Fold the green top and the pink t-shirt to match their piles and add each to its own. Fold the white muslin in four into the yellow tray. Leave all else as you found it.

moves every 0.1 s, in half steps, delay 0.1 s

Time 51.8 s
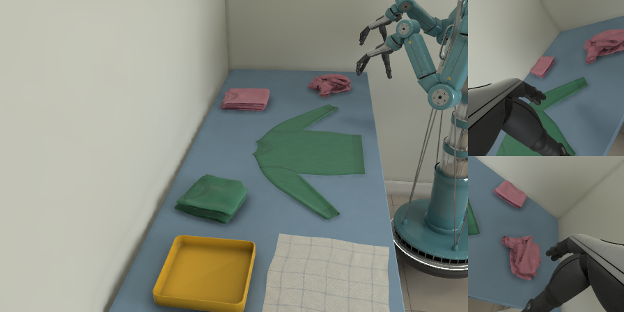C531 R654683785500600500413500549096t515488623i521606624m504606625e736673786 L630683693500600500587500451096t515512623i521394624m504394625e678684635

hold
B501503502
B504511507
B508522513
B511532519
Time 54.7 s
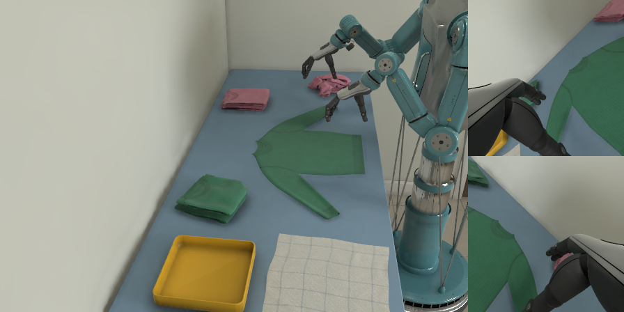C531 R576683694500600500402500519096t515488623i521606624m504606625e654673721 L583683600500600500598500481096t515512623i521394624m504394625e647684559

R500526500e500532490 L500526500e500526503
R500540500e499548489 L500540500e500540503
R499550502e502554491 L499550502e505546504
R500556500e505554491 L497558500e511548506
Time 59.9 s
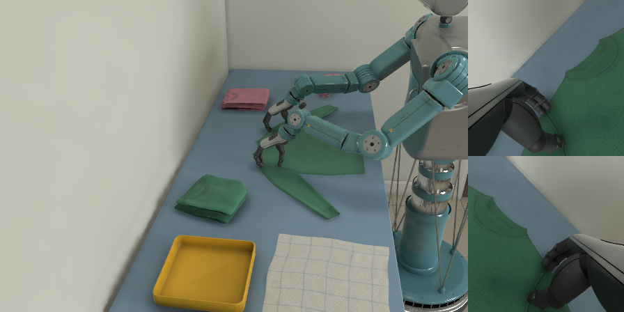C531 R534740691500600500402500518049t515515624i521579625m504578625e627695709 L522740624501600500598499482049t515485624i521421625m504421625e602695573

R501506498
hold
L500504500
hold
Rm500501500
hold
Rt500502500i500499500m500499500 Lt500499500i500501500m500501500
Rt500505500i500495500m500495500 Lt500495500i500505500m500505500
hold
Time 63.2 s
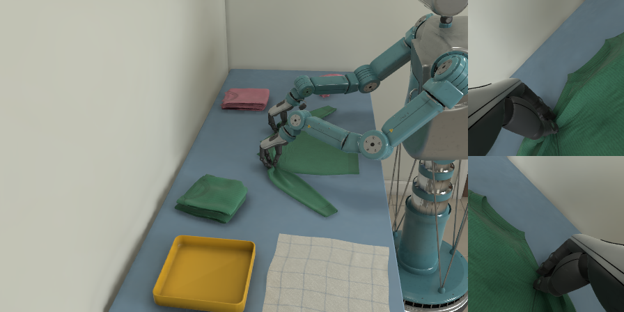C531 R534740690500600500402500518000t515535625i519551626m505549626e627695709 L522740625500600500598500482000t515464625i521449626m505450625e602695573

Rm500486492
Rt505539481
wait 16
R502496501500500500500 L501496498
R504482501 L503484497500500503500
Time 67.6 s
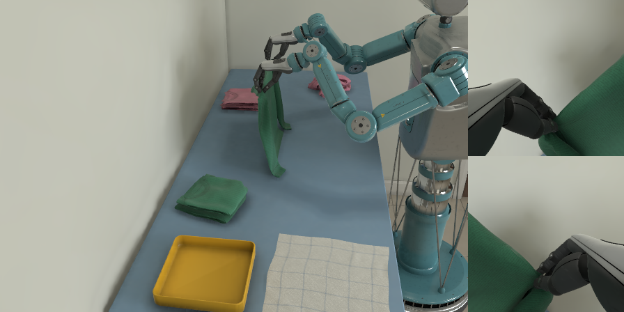C531 R525661692456590508412455516000t515536625i522551626m504549627e614673718 L513661626457590508588544484000t515463625i522449626m505450626e587675572

R467442506503500515500 L467440506503500515500
R469444506503500515500 L466446504503500515500
R471450505503500513500 L468452505502500514500
R471456505501500511500 L472456506503500513500
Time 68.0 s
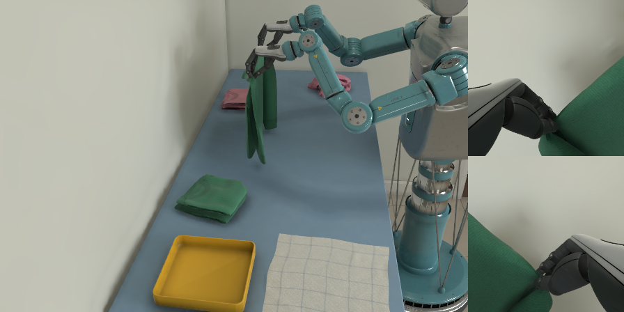C531 R517647694446584510417446515000t515536625i522551626m504550627e610666717 L505648627447584509583554485000t515462625i522449626m505450626e584668575

R472462506501500511500e492470504 L475462506502500510500
R477468507502500510500e494466513 L476468504502500510500
R481472505501500508500e497472510 L479472504501500508500e493476497
R485478503501500506500 L483478502502500507500e492478491
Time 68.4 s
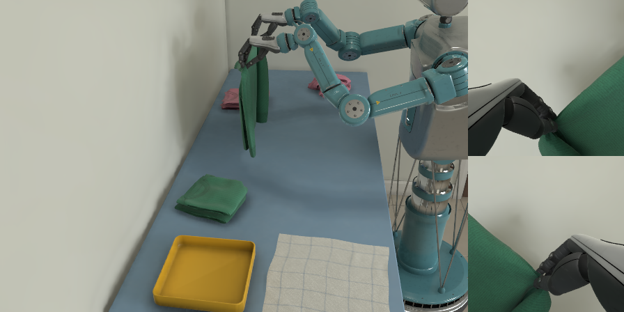C531 R512640695441580511421440514000t515537625i522551626m504550627e609660718 L500640628441580510579560486000t515462625i522449626m505450626e582664576

R492486501 L490486500
R497496500500500503500
hold
hold
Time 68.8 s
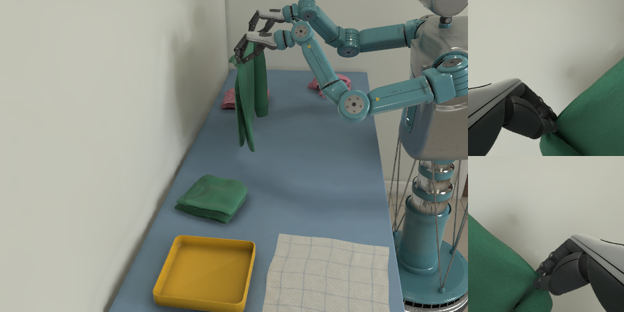C531 R510638695439579511422438514000t515537625i522551626m504550627e608659718 L498639628440579511578561486000t515462625i522449626m505450626e582662575

R500500500
hold
hold
hold
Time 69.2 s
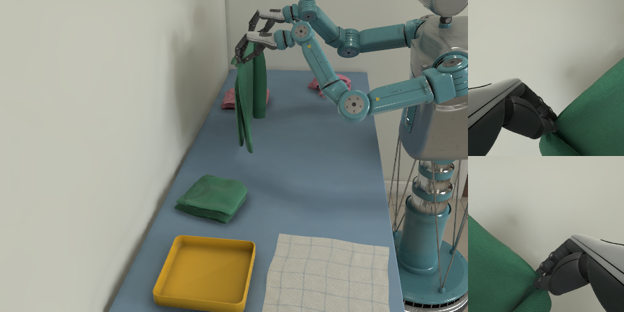C531 R510638695439579511423438514000t515537625i522551626m504550627e608659718 L498639628440579511578561486000t515462625i522449626m505450626e582662575

hold
hold
hold
hold
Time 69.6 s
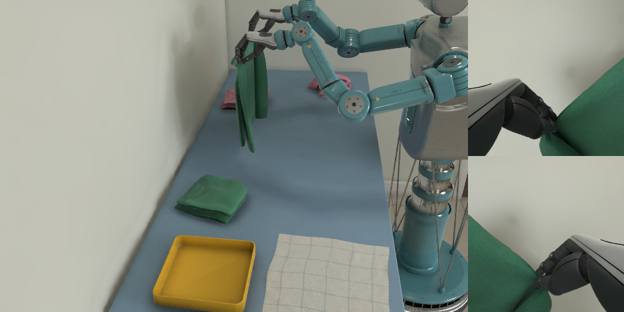C531 R510638695439579511423438514000t515537625i522551626m504550627e608659718 L498639628440579511578561486000t515462625i522449626m505450626e582662575

hold
hold
hold
hold
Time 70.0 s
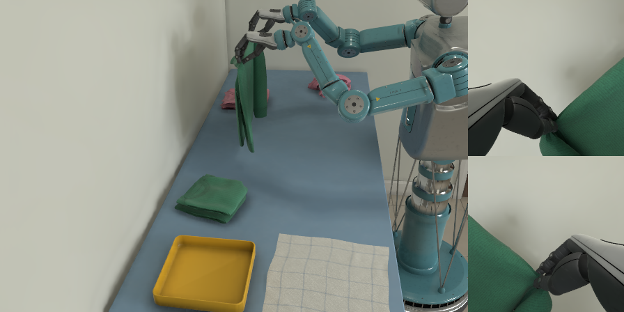C531 R510638695439579511423438514000t515537625i522551626m504550627e608659718 L498639628440579511578561486000t515462625i522449626m505450626e582662575

hold
hold
hold
hold
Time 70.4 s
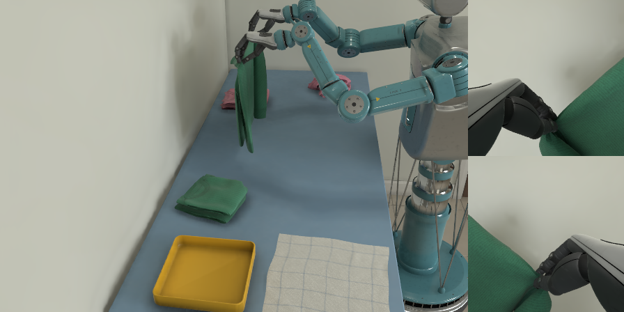C531 R510638695439579511423438514000t515537625i522551626m504550627e608659718 L498639628440579511578561486000t515462625i522449626m505450626e582662575

hold
hold
hold
hold
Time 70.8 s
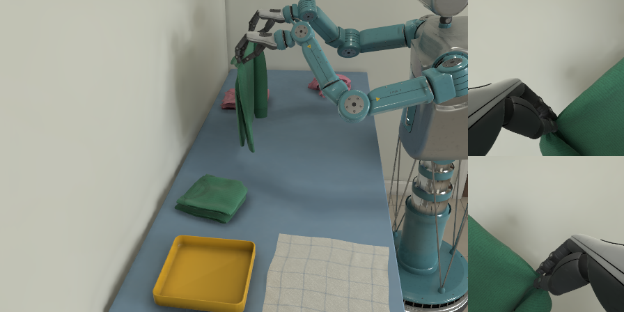C531 R510638695439579511423438514000t515537625i522551626m504550627e608659718 L498639628440579511578561486000t515462625i522449626m505450626e582662575

hold
hold
hold
hold
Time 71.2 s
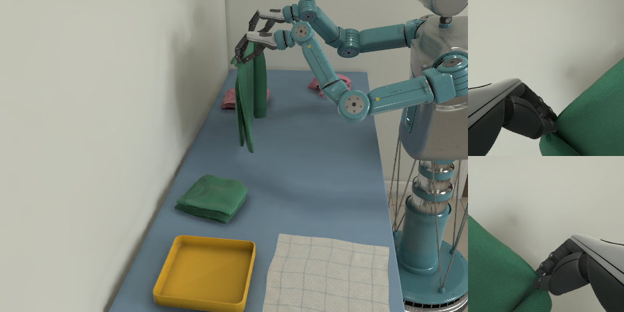C531 R510638695439579511423438514000t515537625i522551626m504550627e608659718 L498639628440579511578561486000t515462625i522449626m505450626e582662575

hold
hold
hold
hold
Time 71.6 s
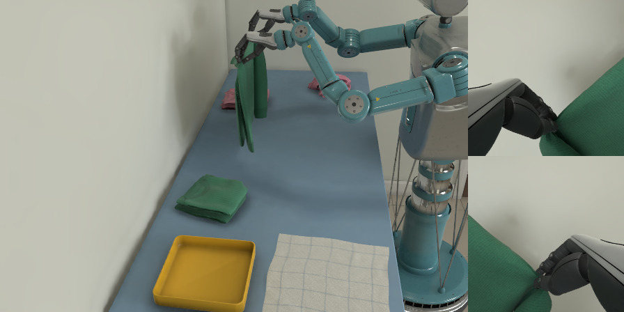C531 R510638695439579511423438514000t515537625i522551626m504550627e608659718 L498639628440579511578561486000t515462625i522449626m505450626e582662575

hold
hold
hold
R507506498 L507506498
R515514497500500497500 L515514497498500499500
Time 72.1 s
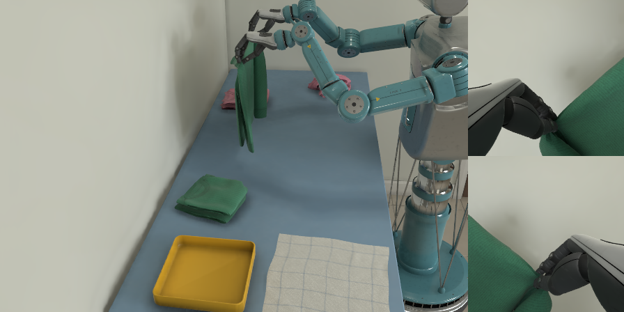C531 R511639695440579511422439514000t515537625i522551626m504550627e608660718 L499640628440579511578561486000t515462625i522449626m505450626e582662575

R521520496 L522520495
R524522496 L524522496
R528526497500500497500 L527526496500500497500
R531528497 L531526494
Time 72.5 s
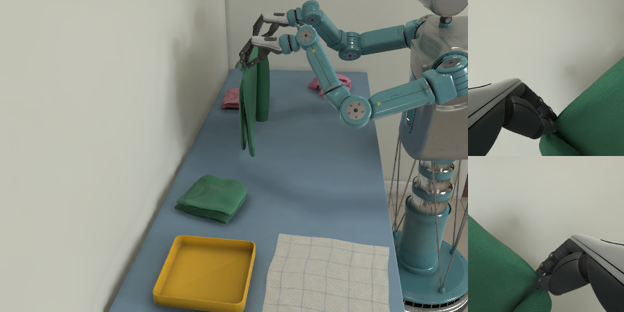C531 R516644694441580511421440514000t515537625i522551626m504550627e611664720 L504644627441580511579560486000t515462625i522449626m505450626e584667573

R535528495500500497500 L535528492500500497500
R539530493500500497500 L538532492498500496500
R542532493499500494500 L542532493499500494500
R546534491499500494500 L548532492499500494500
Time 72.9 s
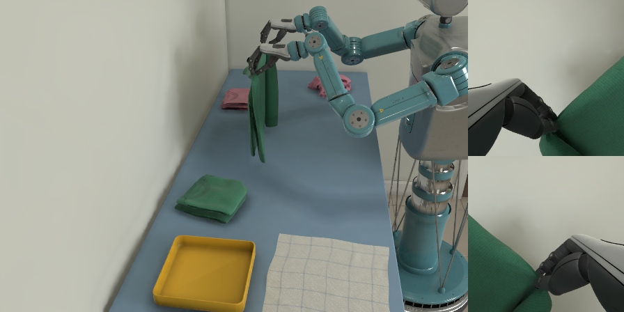C531 R524650693443581510420442514000t515537625i522551626m504550627e614670723 L512650626443581510580558486000t515462625i522449626m505450626e586673570

R550534492499500494500 L552532490499500494500
R556534491498500493500 L554534490498500493500
R559534491498500493500e523524516 L557534490498500493500e518526478
R559536491499500492500 L560536489498500493500e519524477
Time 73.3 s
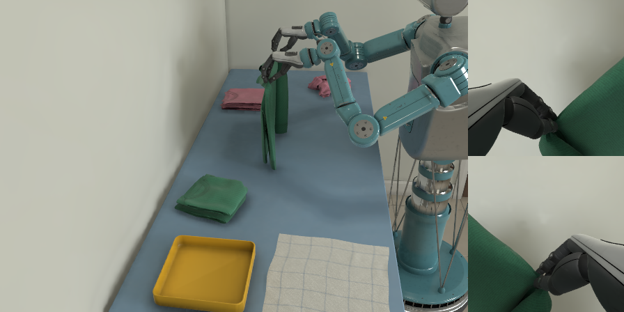C531 R537658691446584509418445515000t515536625i522551626m504549627e619677725 L525658624447584510583554485000t515462625i522449626m505450626e590680566

R558536488501500493500 L560536489498500493500
R557538490499500494500 L557538490498500493500
R556540491498500493500 L556540491499500492500
R553542491499500492500 L554542490
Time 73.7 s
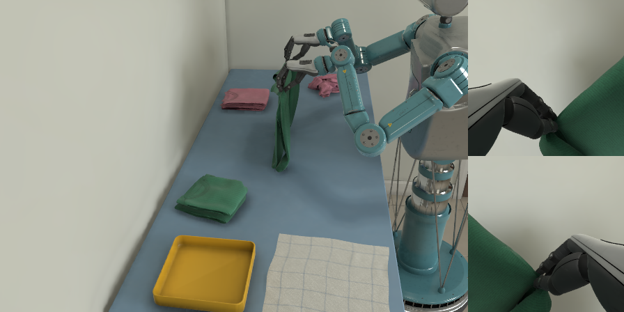C531 R548665689450586509415449515000t515536625i522551626m504549627e625683728 L536666622450586509585551485000t515462625i522449626m505450626e595686562

R552544490 L552546490499500494500
R552548490499500494500 L552548490499500494500
R550550492499500494500 L549548490498498493500
R548550492499500494500 L548550492
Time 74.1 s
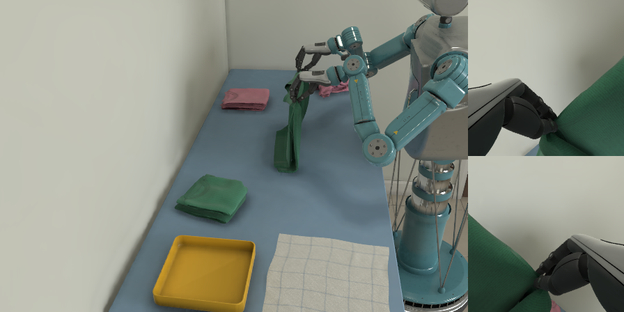C531 R560677686453588508413453515000t515536625i522551626m504549627e632689729 L548677619454588508587547485000t515462625i522449626m505450626e602693558

R545552492499500494500 L548552492498500496500
R545552492499500494500e540522511 L546552491499500494500e537524473
R545554492499500494500e541520513 L545552492499500494500
R545554492499500494500 L543554494499500494500
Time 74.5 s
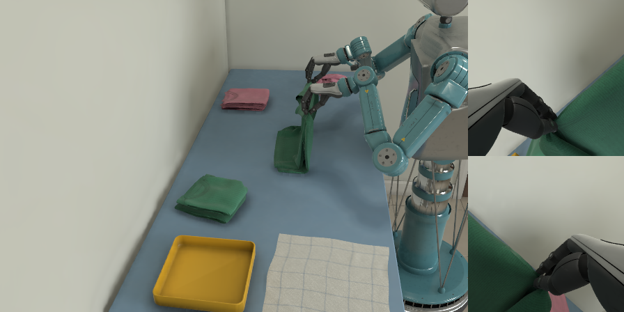C531 R568686685456589508412455515000t515536625i522551626m504549627e641695731 L556686618456590508588544485000t515462625i522449626m505450626e610698553

R545556492499500494500 L543556491499500494500
R542556493499500494500 L543554491498500496500
R542556493499500494500 L542556493498500496500
R541556494499500494500 L541556494498500493500
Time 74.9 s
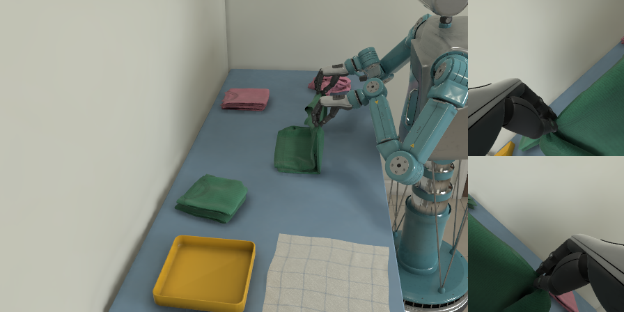C531 R579700683460591507410459516000t515536625i522551626m504549627e651699732 L567700616460591507590541484000t515462625i522449626m505450626e620703547

R539558493499500494500 L539558493
R538560495e547510509 L538558492499500494500e545506470
R536560493498500496500e545508511 L536560493499500494500e542504470
R535560495499500494500e545506508 L535560495e543502473
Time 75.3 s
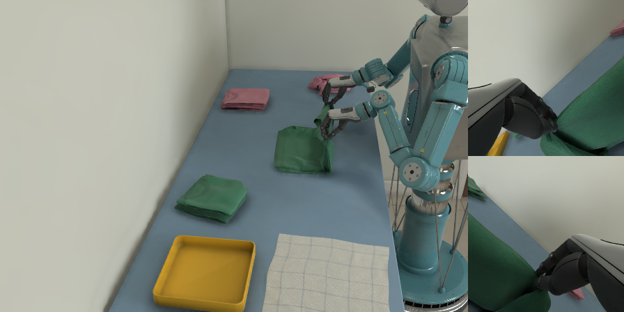C531 R586710682462592507409461516000t515536625i522551626m504549627e661702734 L574710615463593507591538484000t515462625i522449626m505450626e630704542

R533560494499500494500e543506504 L535560495498500496500
R533558494e542504505 L535558492498500496500
R533556494498500496500 L533556494499500494500
R534552496 L533552494
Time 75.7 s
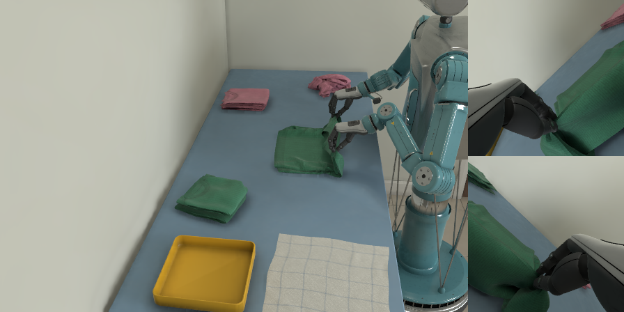C531 R593723680465593506408464516000t515536625i522551626m504549627e670703735 L581723614466594506592535484000t515462625i522449626m505450626e638705537

R534546496500500497500 L533546494500500497500
R533540494 L532540495
R531534494 L531536494
R529532495 L529532493
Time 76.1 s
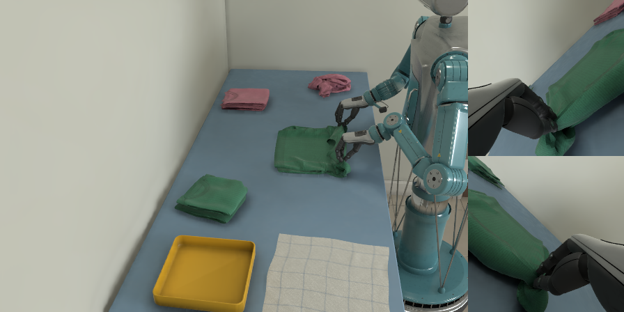C531 R600731679466594506408465516000t515536625i522551626m504549627e677703735 L588732612467594506593534484000t515462625i522449626m505450626e645704535

R527528496 L528528494
R525524497 L527524496
R524522496e513498503 L521520496
R519518495 L518516497
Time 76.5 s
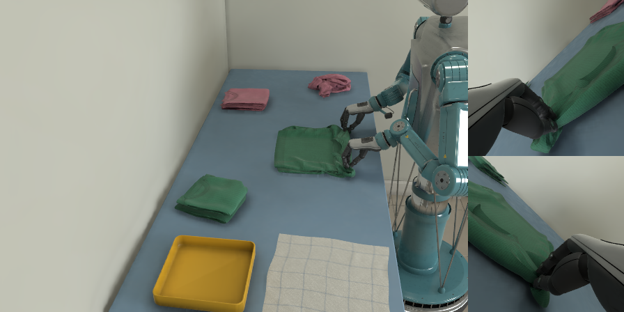C531 R606737678466594506408465516000t515536625i522551626m504549627e682703735 L593737611466594506593534484000t515462625i522449626m505450626e650704533

R511510499 L513510497
hold
hold
hold
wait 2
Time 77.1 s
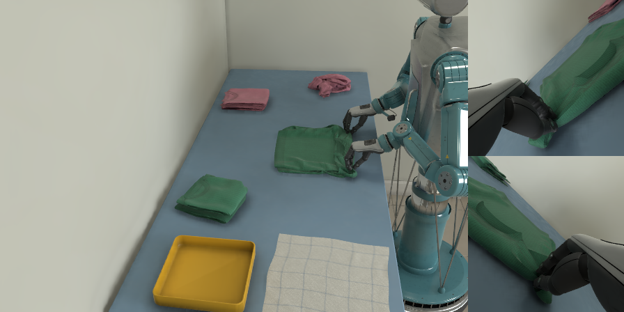C531 R606738678466594506408466516000t515536625i522551626m504549627e682703736 L595738611467594506593534484000t515462625i522449626m505450626e651704532

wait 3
R497500500 L497502500 B499500500
R492500501 L492502501 B497500500
R487500503 L487500503 B494500500
R485500503 L483500502e482500503 B492500500
R479502504 L479500504 B489500500
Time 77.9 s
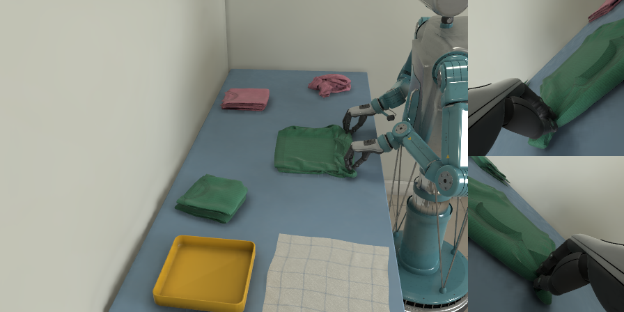C531 R606738678466594506408466516000t515536625i522551626m504549627e683703735 L594738611467594506593534484000t515462625i522449626m505450626e651704533

R473500504 L475500503 B487499500
R473500504 L473500504 B486499500
R472500506 L472500506 B486500500
R469500506 L469500506 B486500500
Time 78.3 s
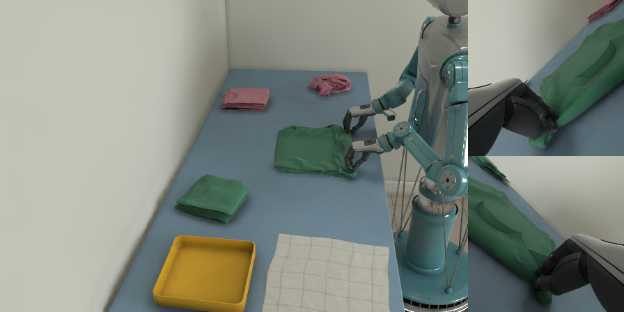C531 R606738678466594506408466516000t515536625i522551626m504549627e686704734 L595738611467594506593534484000t515462625i522449626m505450626e654705533

R471500505 L469500503 B486500500
R474500507 L473500504 B486500500
R475500506 L476500504 B487500500
R478500502 L478500502 B489500500
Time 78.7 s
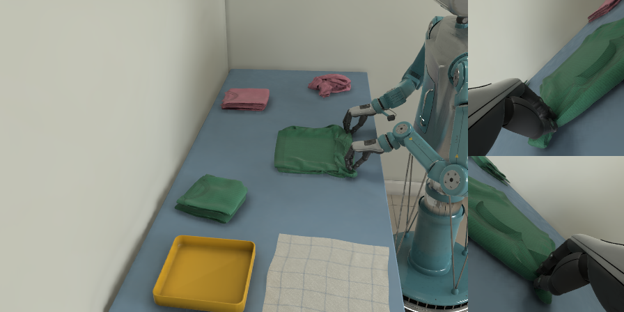C531 R607738678466594506407466516000t515536625i522551626m504549627e688704732 L595738611467594506593534484000t515462625i522449626m505450626e656705534

R482500503 L482500503 B491500500
R487500503 L487502503 B494500500
R493500502 L492500501 B497500500
hold
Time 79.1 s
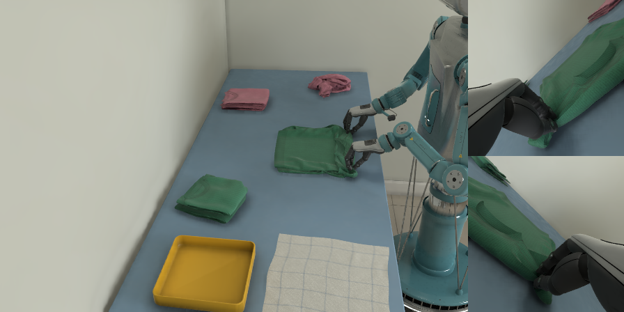C531 R607738678466594506408465516000t515536625i522551626m504549627e689704731 L595738611467594506593534484000t515462625i522449626m505450626e658705534

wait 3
R500500500 L500500500
hold
Rt503532485i497482491m501490493 Lt504468485i497520491m499508495
R503500500500500497500t501510495i499501498m500507498 L504500498500500497500t502490495i499500499m499493499
R507502501498500493500t499486500i499519501m499524500 L507502498498500493500t500515500i499481501m499477501
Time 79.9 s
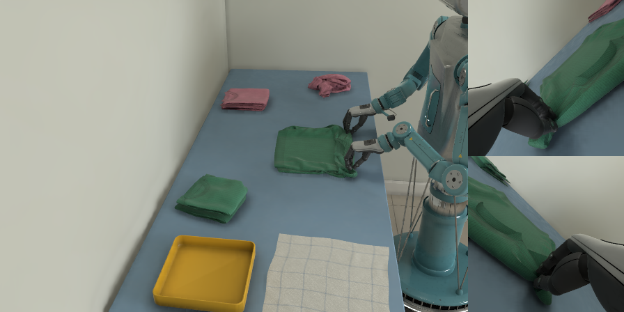C531 R607738678467594506407466516000t516537625i523552626m505551626e689704731 L595738611467594506593533484000t515462625i521449626m504449625e657705534

R510502500498500490500t499478500i499523501m499525500 L508502496498500490500t500523500i500473500m500474501
R513502500499500489500t499475500i499523499m499520499 L510502498499500489500t500526500i499473497m500481500
R514502498499500489500t500487500i500513499m500510499 L514502496499500489500t500514499i500485498m500491499
R514502498497500487500i500505499 L514502496499500489500t500504499i500496499
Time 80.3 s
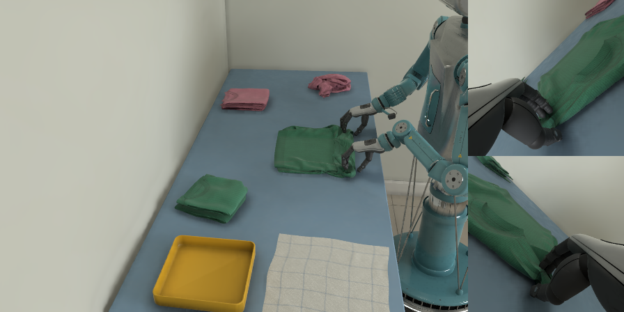C531 R609738678473596505405473516044t515517625i521575626m504576625e689704732 L597739610474596505595527483045t515484625i521423625m504424626e657705534

R513502497497500487500t500501500m500501500 L514502496497500487500t500499500
R513502497497500487500t500501500 L513502497497500487500
R515502497499500489500 L514502498497500487500
R515502497499500489500 L514502498499500489500
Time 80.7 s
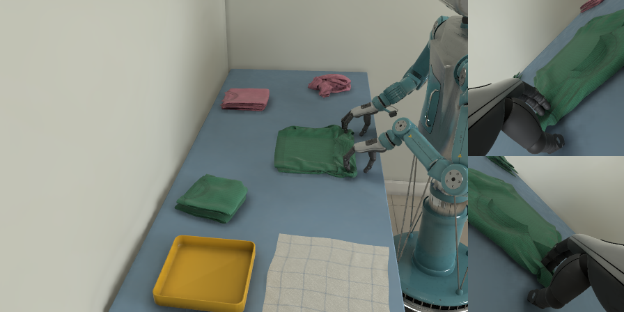C531 R613739677482598503403482517047t515516625i521578625m504578625e688704732 L601739609483599503597517483047t515485624i521422625m504422625e656705534

R515502497497500487500 L515502497497500487500
R514500498497500487500 L515502497497500487500
R513500497499500489500 L513500497498500490500
R511502499499500492500 L511500499499500492500
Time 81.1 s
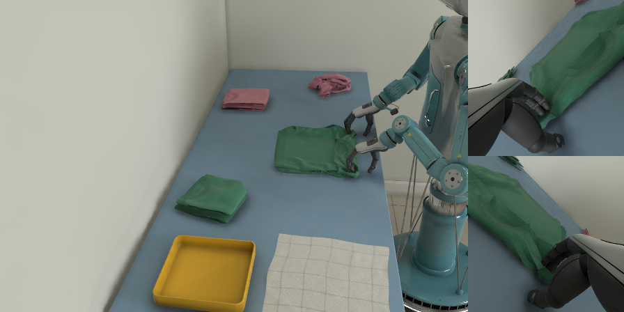C531 R616739677490599502402490517048t515516625i521578625m504578625e688704731 L604739609490600502598510483047t515485624i521422625m504422625e656705535

R508502499499500492500 L508502499499500492500
R506502499 L506500499
L503500500
hold
